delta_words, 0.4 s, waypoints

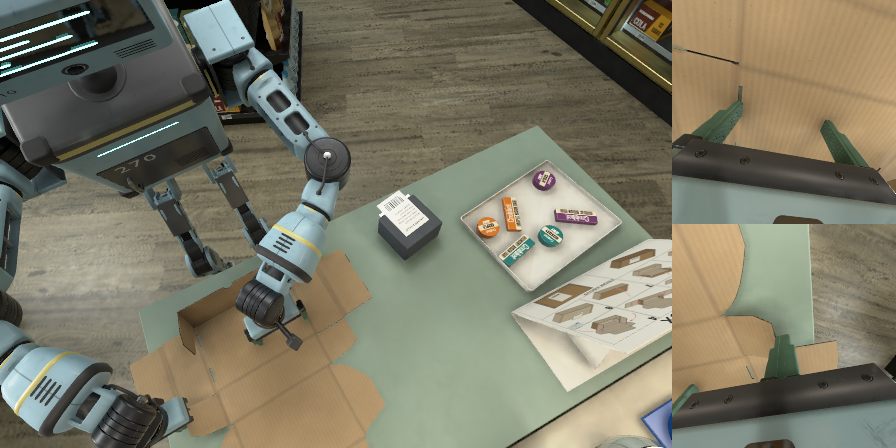R -388 876 0, 0 100 -1, -87 -1 -50, 0. L -192 909 208, 0 100 0, -87 0 -50, 110. Base. Camera 1703, -6 88 47, 100 7 0

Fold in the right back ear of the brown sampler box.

R right 29 up 22 away 16 tipaway 0 open 1 L down 16 away 1 tipaway 0 open 1 B500500500
